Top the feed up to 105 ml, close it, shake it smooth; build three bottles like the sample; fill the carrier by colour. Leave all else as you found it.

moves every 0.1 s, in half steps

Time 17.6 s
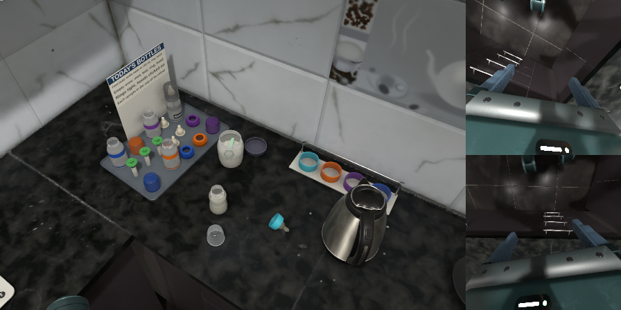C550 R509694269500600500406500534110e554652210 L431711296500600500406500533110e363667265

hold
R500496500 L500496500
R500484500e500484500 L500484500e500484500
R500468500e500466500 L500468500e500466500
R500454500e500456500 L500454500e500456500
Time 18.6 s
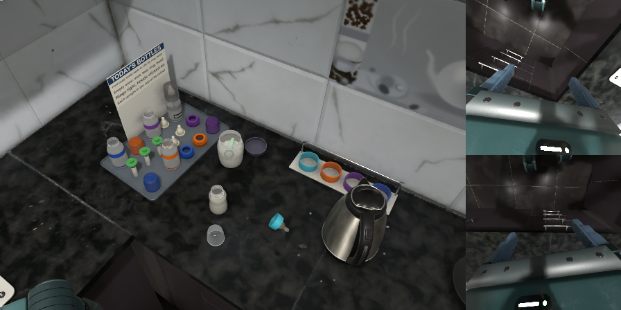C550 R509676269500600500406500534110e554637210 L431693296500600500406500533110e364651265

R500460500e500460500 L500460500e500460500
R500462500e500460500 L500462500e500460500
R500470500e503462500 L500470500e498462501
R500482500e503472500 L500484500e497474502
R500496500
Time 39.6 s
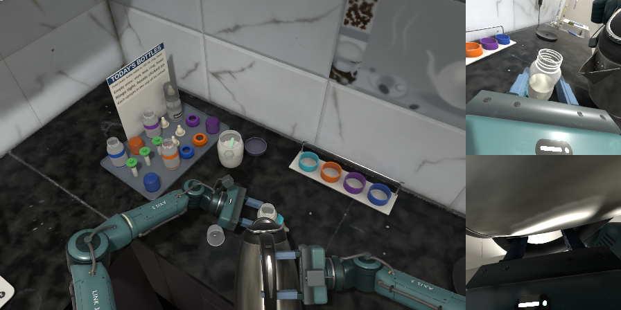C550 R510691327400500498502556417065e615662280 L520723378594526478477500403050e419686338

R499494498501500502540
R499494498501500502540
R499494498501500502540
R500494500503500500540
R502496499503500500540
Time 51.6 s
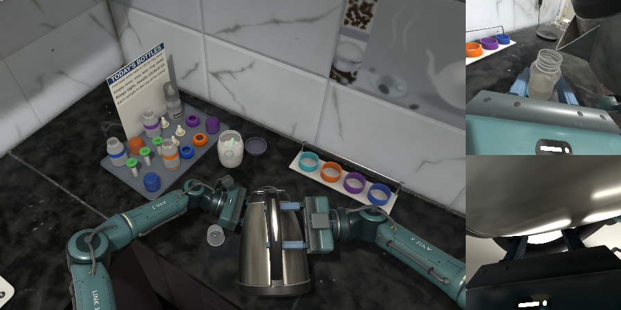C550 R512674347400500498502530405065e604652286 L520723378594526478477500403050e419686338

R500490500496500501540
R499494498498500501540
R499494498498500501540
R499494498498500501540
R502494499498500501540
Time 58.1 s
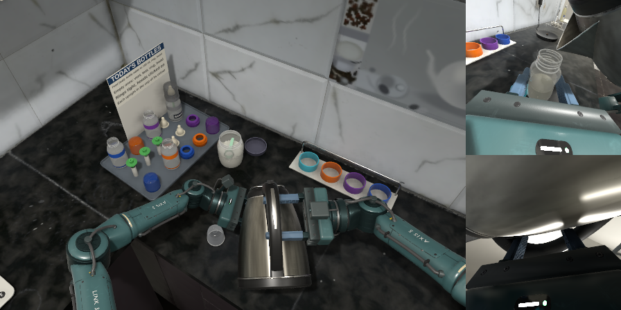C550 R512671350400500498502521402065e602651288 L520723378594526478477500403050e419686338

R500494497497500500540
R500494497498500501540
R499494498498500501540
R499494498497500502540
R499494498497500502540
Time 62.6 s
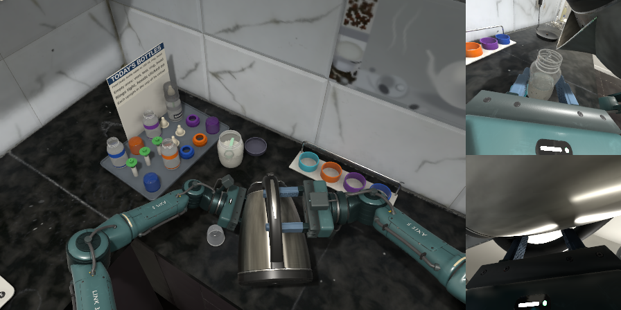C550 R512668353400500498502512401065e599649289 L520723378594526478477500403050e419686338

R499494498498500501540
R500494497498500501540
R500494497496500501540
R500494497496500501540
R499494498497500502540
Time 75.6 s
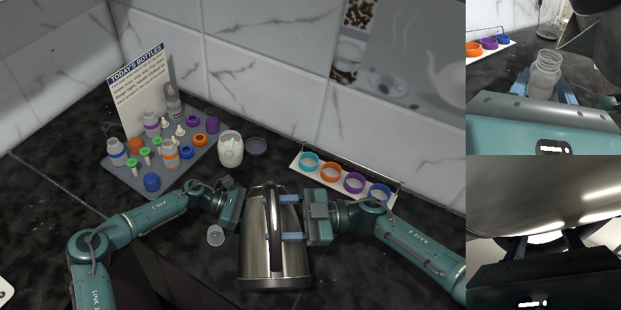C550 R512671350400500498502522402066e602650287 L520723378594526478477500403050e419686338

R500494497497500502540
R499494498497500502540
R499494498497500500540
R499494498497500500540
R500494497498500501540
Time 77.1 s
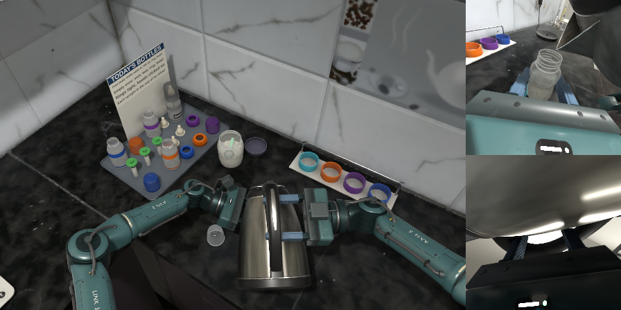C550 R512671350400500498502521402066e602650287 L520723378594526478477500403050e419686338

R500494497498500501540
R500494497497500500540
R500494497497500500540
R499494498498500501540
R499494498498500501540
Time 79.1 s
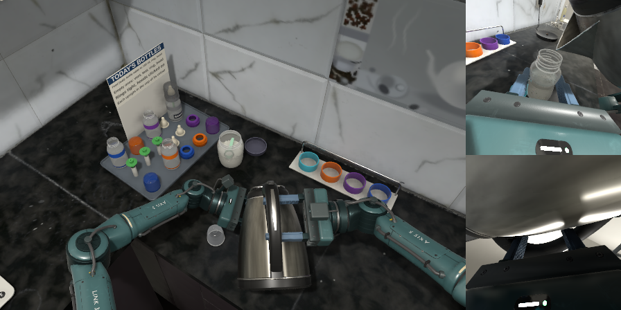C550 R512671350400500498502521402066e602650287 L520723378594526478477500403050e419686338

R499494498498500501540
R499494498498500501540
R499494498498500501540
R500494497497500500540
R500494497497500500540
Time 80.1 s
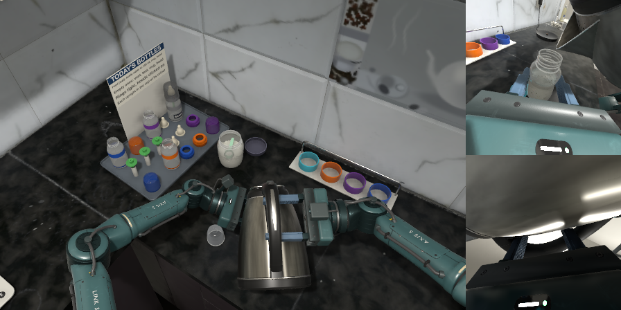C550 R512671350400500498502522402066e602650287 L520723378594526478477500403050e419686338

R500494497497500502540
R499494498497500500540
R499494498497500500540
R499494498498500501540
R500494497498500501540
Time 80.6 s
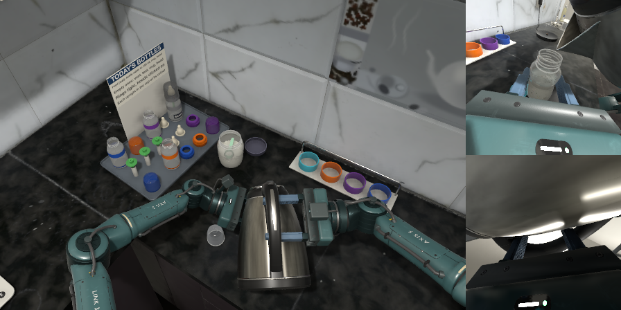C550 R512671350400500498502521402066e602651287 L520723378594526478477500403050e419686338

R502494499498500501540
R500494497498500501540
R499494498498500501540
R499494498497500500540
R499494498496500501540
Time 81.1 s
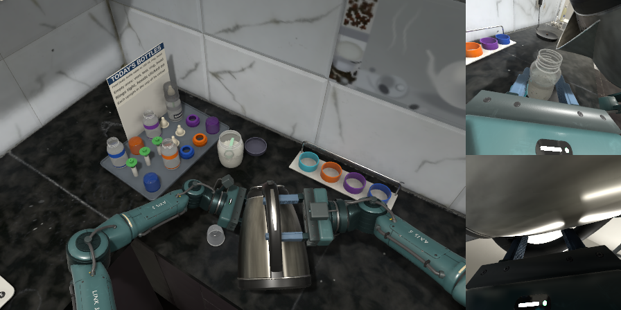C550 R512671350400500498502521402066e602650287 L520723378594526478477500403050e419686338

R500494497497500502540
R500494497498500501540
R500494500498500501540
R499494498498500501540
R499494498498500501540
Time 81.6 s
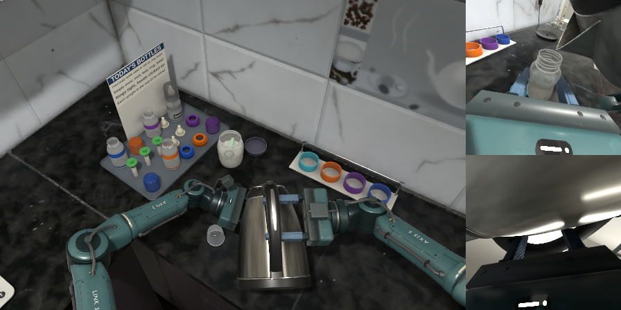C550 R512671350400500498502521402066e602651288 L520723378594526478477500403050e419686338

R500494497497500500540
R500494497497500500540
R500494497498500501540
R499494498498500501540
R500494500497500502540
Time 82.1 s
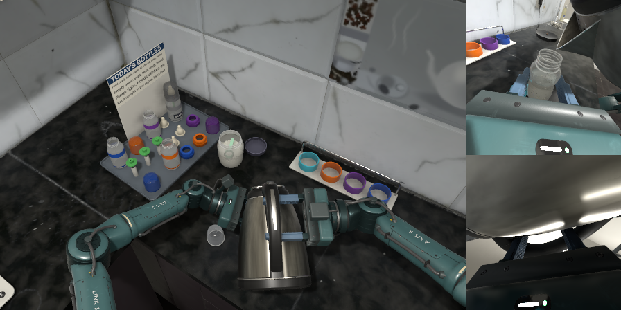C550 R512671350400500498502521402066e602651287 L520723378594526478477500403050e419686338

R499494498497500502540
R500494497498500501540
R500494497498500501540
R500494497497500500540
R499494498497500500540
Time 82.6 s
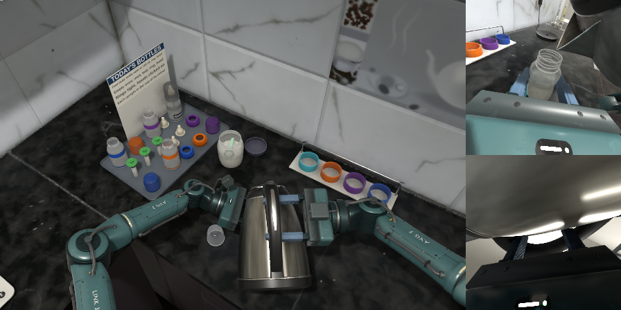C550 R512671350400500498502521402066e602651287 L520723378594526478477500403050e419686338

R499494498498500501540
R499494498498500501540
R502494499498500501540
R500494497498500501540
R499494498498500501540
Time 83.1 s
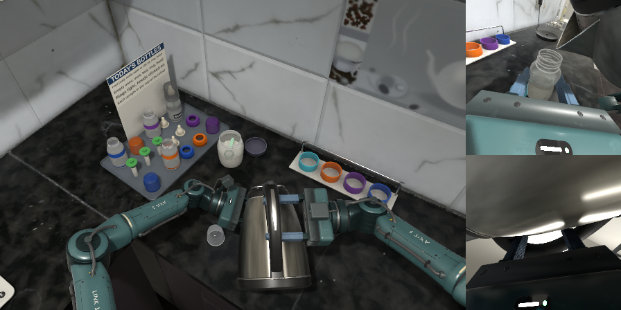C550 R512671350400500498502522402066e602651287 L520723378594526478477500403050e419686338

R499494498496500501540
R499494498496500501540
R500494497498500501540
R500496497501500502540e499496498
R502504486508500501540e505496493
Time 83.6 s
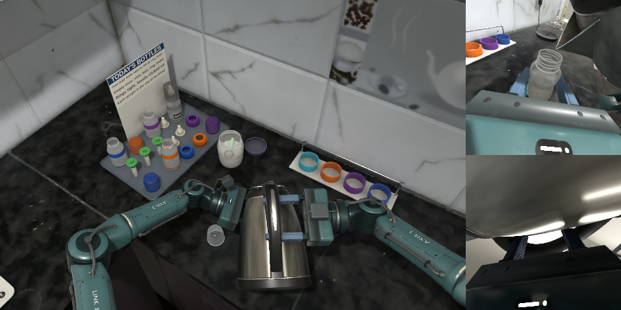C550 R512671350400500498502523403066e602651287 L520723378594526478477500403050e419686338

R501514472517500502540
R501518463524500501540
R500518462524500501540
R500518462523500500540
R500516462524498501540
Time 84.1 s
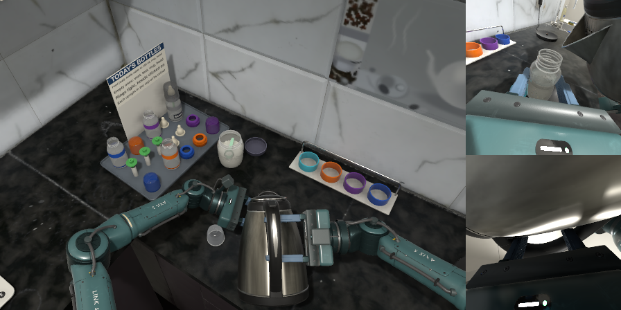C550 R512677340400500498501545411066e608654284 L520723378594526478477500403050e419686338

R502516460524498501540
R503516462524500501540
R518514481520500500540
R537514504514502499540
R556522522516504498540e516512488
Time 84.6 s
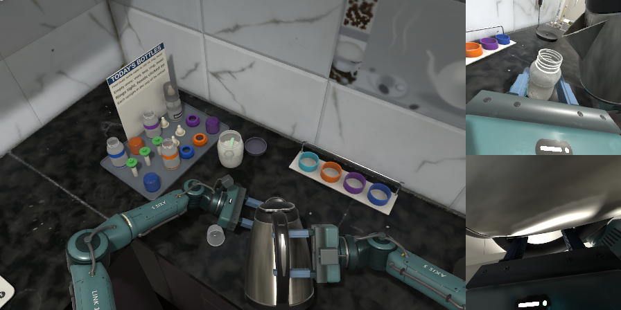C550 R518683336400500499501560420066e614658279 L520723378594526478477500403050e419686338

R568526528522506498540e517516486
R575528530529508498540e520522484
R576528529534510498540e522526483
R574528529536510497540
R571526528536510497540
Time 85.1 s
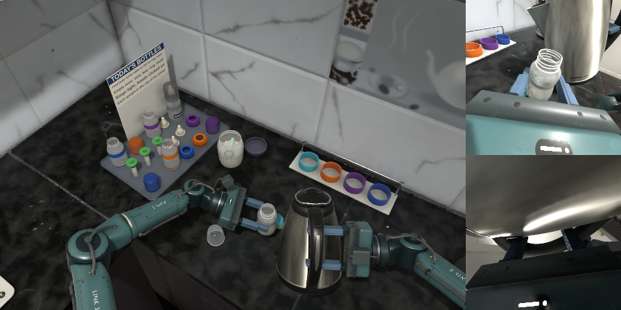C550 R538692345400503508497580440066e619664275 L520723378594526478477500403050e419686338

R571526528536510497540
R571524528538510496540
R575526530538510496540
R575526530536510497540
R575526530535508496540
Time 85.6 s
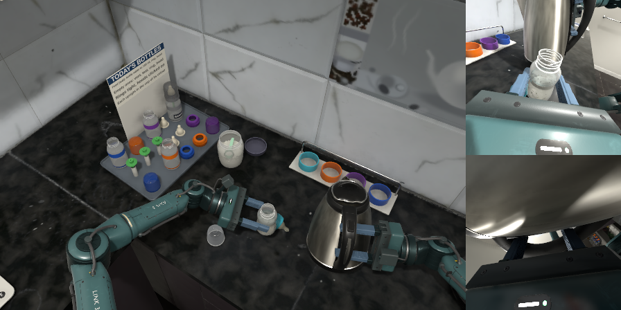C550 R558701353402502518496595468066e623673273 L520723378594526478477500403050e419686338

R572526530533508497540e497528505
R556532522527506499540e493530513
R536540513520504500540
R514540504514502499540
R501534502509502498540
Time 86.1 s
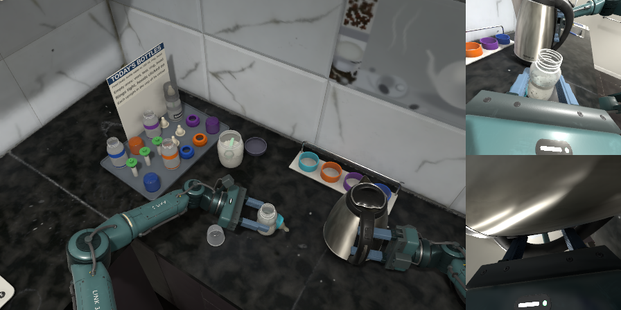C550 R569713358403500522496598482068e621682276 L520723378594526478477500403050e419686338

R497516500506500498540
R499500498507500499540
R499498498506500501540
R499498498504500499540
R496498498506500498540
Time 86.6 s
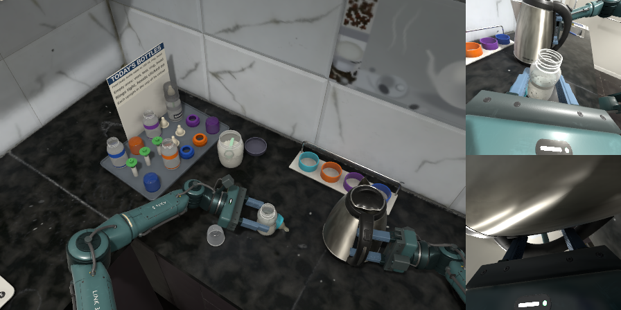C550 R570714358403500522496598482068e620684277 L520723378594526478477500403050e419686338

R496498498506500498540
R497498500506500498540
R499498498504500499540
R499498498504500499540
R499498498506500498540
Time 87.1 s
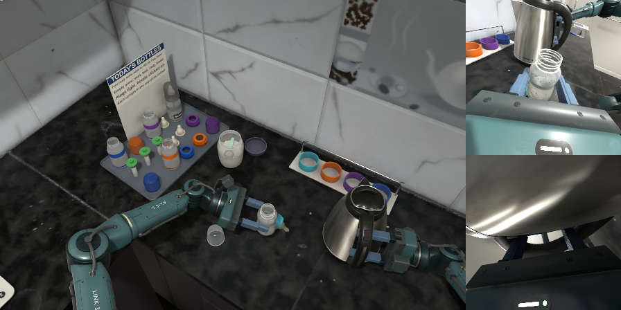C550 R570714358403499523495598483068e621684276 L520723378594526478477500403050e419686338

R497498500506498498540
R497498500503498498540
R497498500503500498540
R498498497506500498540
R499498498506500498540
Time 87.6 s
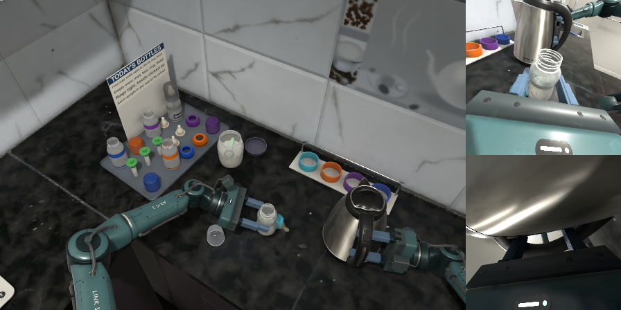C550 R569714358403500523496598483068e621684276 L520723378594526478477500403050e419686338

R497498500504500499540
R497498500503500498540
R497498500503498498540
R499498498506498498540
R499498498506500498460
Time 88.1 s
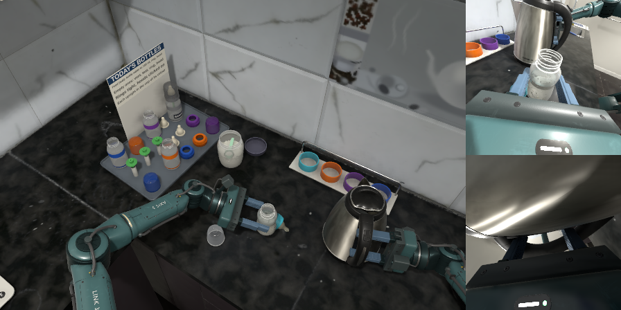C550 R569714358403500523496598483064e621684276 L520723378594526478477500403050e419686338

R498496497504500499460
R498492497504498499460
R498494494502498499460
R500500497500500497460
R502504496
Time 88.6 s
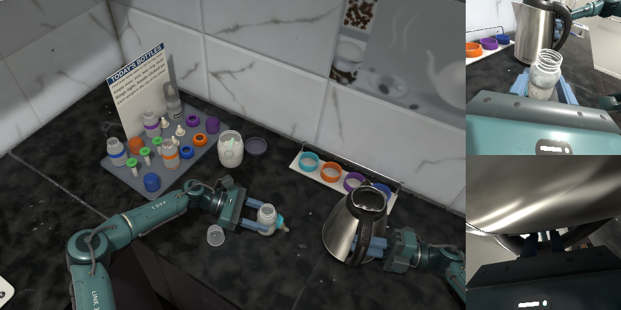C550 R569713357403500522496599485018e621684276 L520723378594526478477500403050e419686338

hold
hold
hold
hold
hold
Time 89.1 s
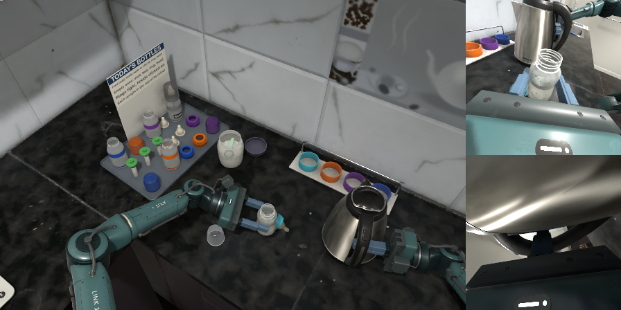C550 R569713357403500522497599485000e621684276 L520723378594526478477500403050e419686338

hold
R522500495 L500476500
R543500489 L500454500e496472501
R556500487 L499450498
R556498487e505500493 L499460498
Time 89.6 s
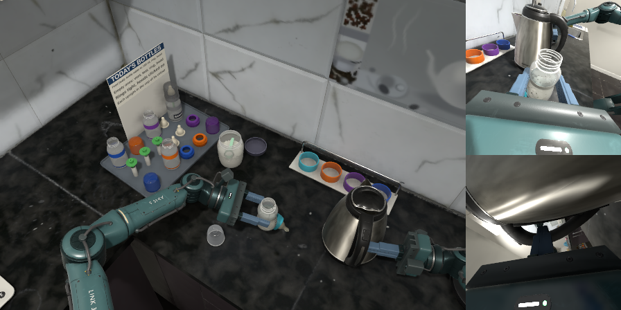C550 R578714355403500522497599485000e622684274 L520714378594526478477500403050e418682338

R553492486e505494491 L500476500
R548482483e509490485
R529462475e519476475
R506438472
R488414466
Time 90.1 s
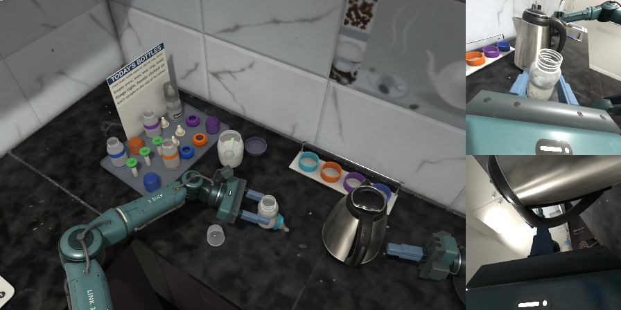C550 R585703349403500522497599485000e626679268 L520712378594526478477500403050e417681337

R483398460
R484390457
R482388458e516450439
R482394461e511456446
R484408464e507468454
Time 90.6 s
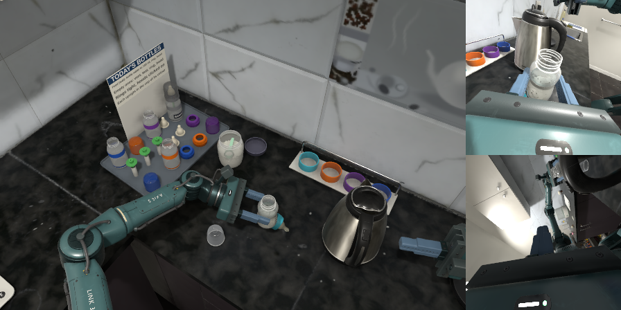C550 R581675337403500523497599485000e631666252 L520712378594526478477500403050e417680337

R489430473e504480466
R492452481e501484476
R495474491e500490487
Re500500497
hold
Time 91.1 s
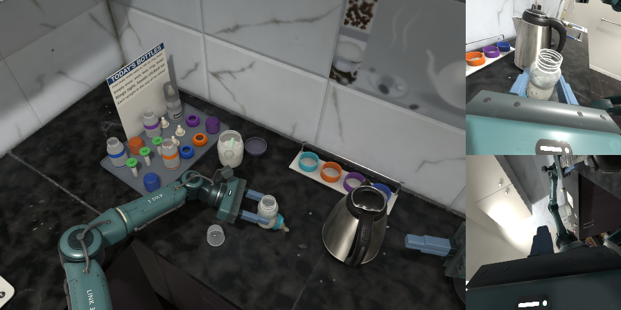C550 R579666334402500522497599485000e632663247 L520712378594526478477500403050e417680337

hold
hold
B500502500
B500506499
B500511498
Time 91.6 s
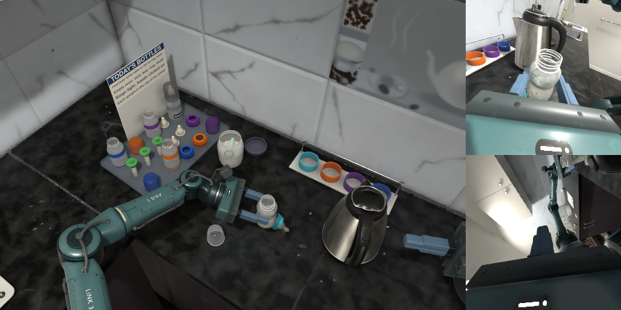C550 R578666334403500522497599485000e631663247 L519712378594526478477500403050e417680338

B501515497
B501518497
B501522497
B501526496
B502529495
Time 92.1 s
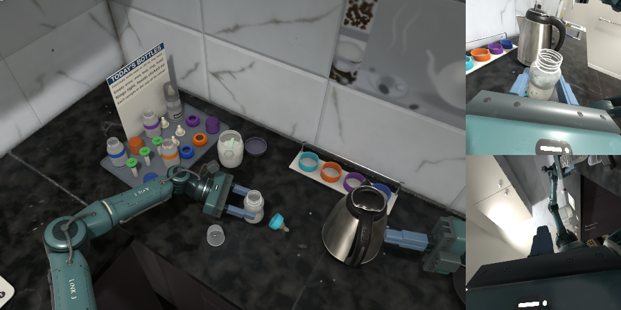C550 R568666337403500524496599485000e621663249 L509712382594526477476500403050e408680343

L498500501 B502531494
B502533494
B502535494
B503537494
B503538494
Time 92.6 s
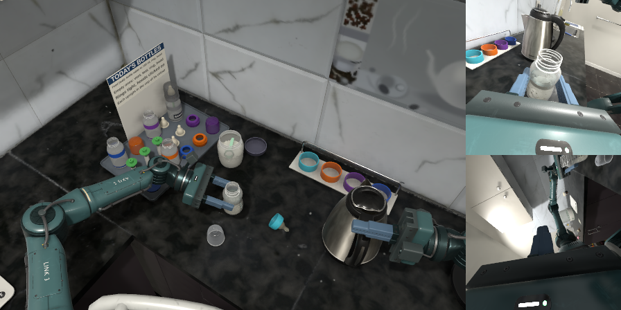C550 R553666343403500526496599485000e605663254 L495712390593526474473500404050e393680352

B502538494
B502538493
B502538493
B502537494
B502536494
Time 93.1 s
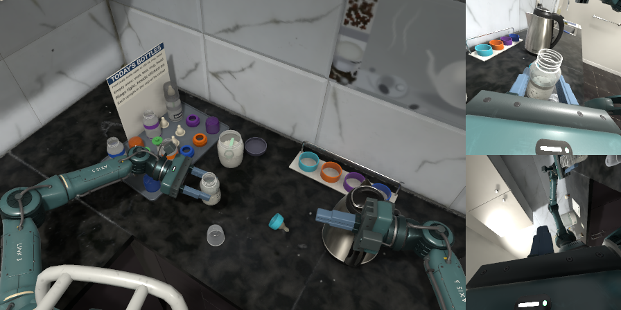C550 R537666350404500528496599485000e586663259 L480713397592526472471500404050e377680362

B502534494
B502532495
B502529495
B502525496
B502522496
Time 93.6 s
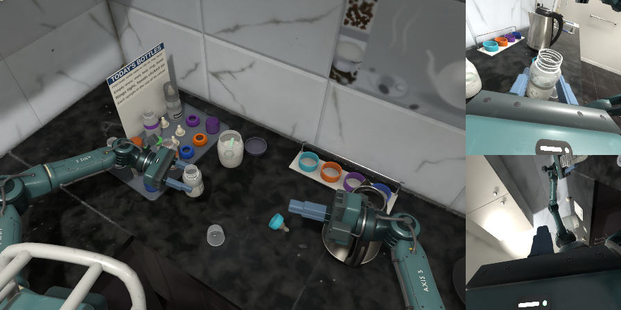C550 R524666355405500530496599485000e571663263 L468712404592526470469500405050e364680371

B501519497
B501515497
B500510498
B500506499
hold
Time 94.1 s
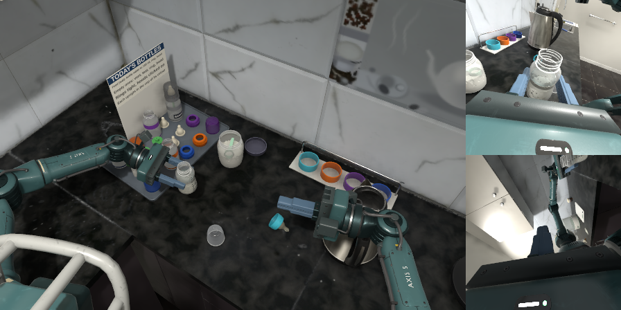C550 R520666357405500531495599485000e565663265 L464712406592526470469500405050e359680375

hold
hold
hold
hold
R476504499509502493540 L497514487500488500500
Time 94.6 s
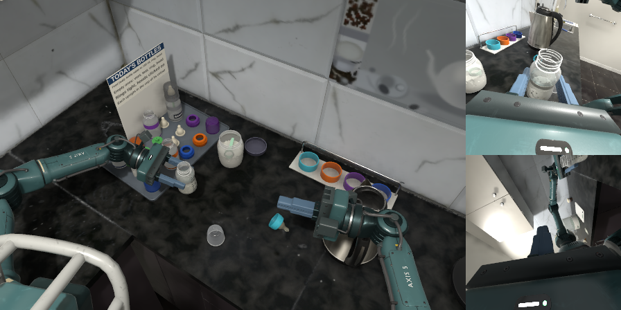C550 R519666357405500531496599486000e565663265 L464713406592526471470500405050e359680375

R456512499518504484540 L495526471500474500500
R455532505526506475540 L491530466500466500500
R468554518532506470540 L492528471500464500500
R488572530539506462540 L496528475500462500500
R500578536542506454540 L495526478500462500500
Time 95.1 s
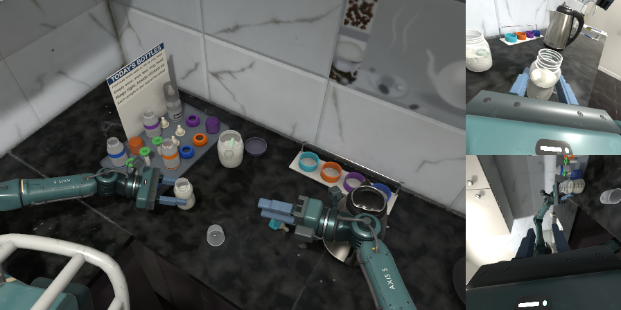C550 R511679361409517538524596514039e565664265 L463721398597526502502500400050e345684368

R510576535543502451533e498500517 L493524478499462498500
R516572533543500451500e497496515 L491522479499462498500
R519570534542496449500e498504517 L491524479500462500500
R520568532540494448500e498506517 L491526479500462500500
R523566533539492446500 L490526477500462500500
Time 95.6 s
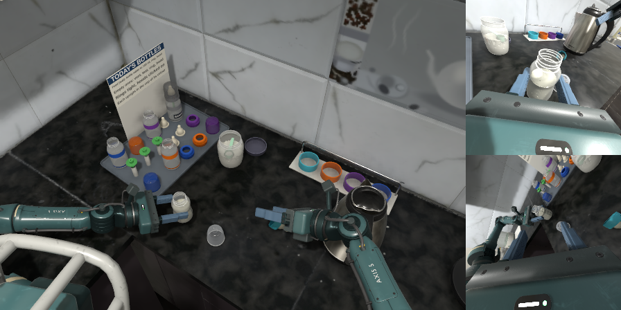C550 R516698371422540548561563548068e564665270 L460727392590526535536500407050e339695362

R525564531536490446500 L490530477500462500500
R525564531533486446500 L490538480500462500500
R525568531532484444500 L492548486500466500500
R524572534529482444500 L494548492500480500500
R526574536527480443500 L498542497
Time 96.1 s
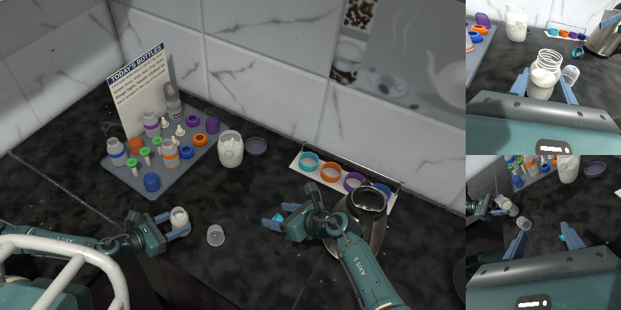C550 R522716380440560553571508570068e563667277 L458738387578526558559500420050e342709360

R527576537523480446500e487500541 L500526500
R528574536520480451500
R524562530513484464500
R517546522508490478500
R509524511504496489500
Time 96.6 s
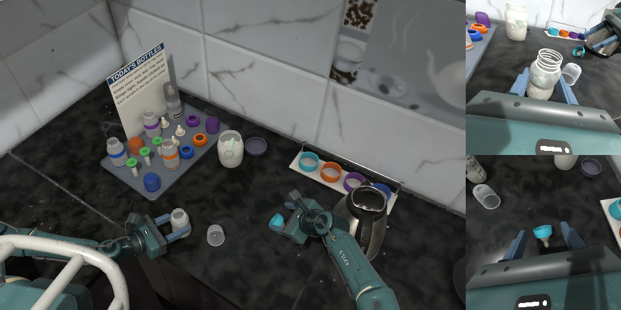C550 R528732387455571555557476578068e560670286 L458739388578524558559500420050e342710359

R504508505
hold
hold
hold
R495518504
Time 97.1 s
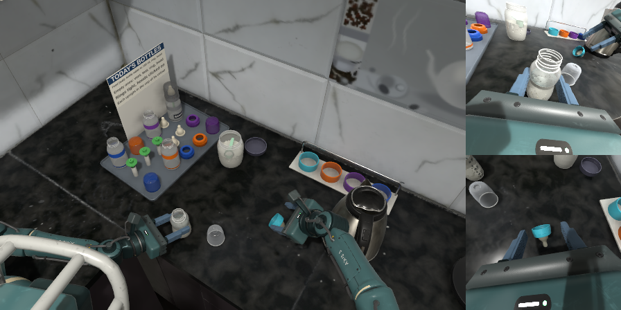C550 R528733388456571555557475578068e560670287 L458739388578524558559500420050e342710359

R490536510500498500500
R489542511
R490538513
R491534512
R493530511
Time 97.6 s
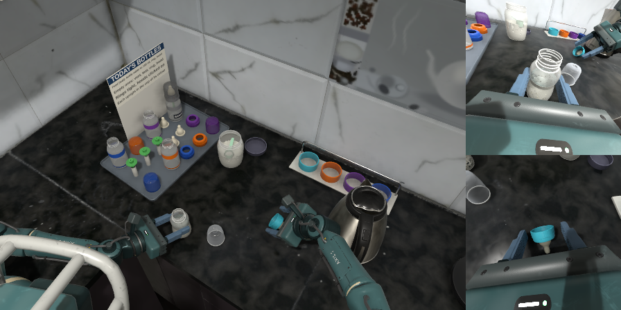C550 R525743391455571555557475579068e558676291 L458739388578524558559500420050e342710359

R497518505
hold
hold
R500500500500500500493
hold
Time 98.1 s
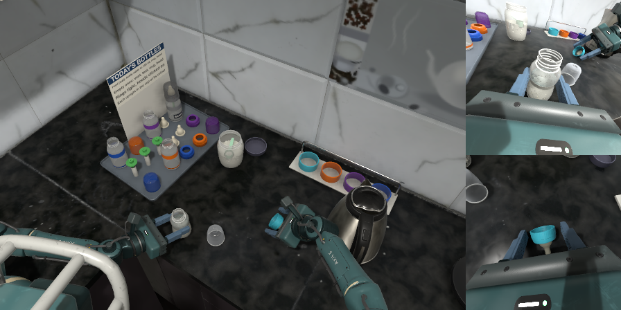C550 R525744391455571555557475579062e558677292 L458739388578524558559500420050e342710359

hold
R501502502500500500493
hold
R500500500498500501493
R500500500
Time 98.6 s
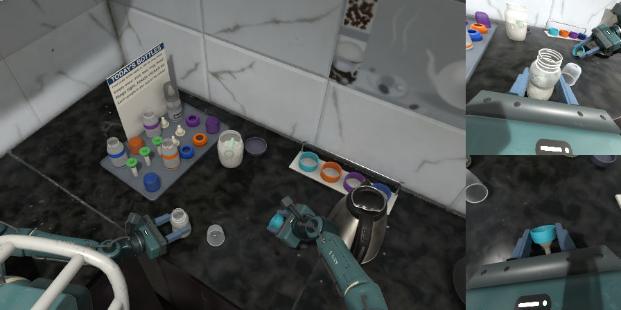C550 R525745391455571554557476579047e558677292 L458739388578524558559500420050e342710359

R500500500500500500493
hold
R501502502500500500493
R501500502500500500504
hold
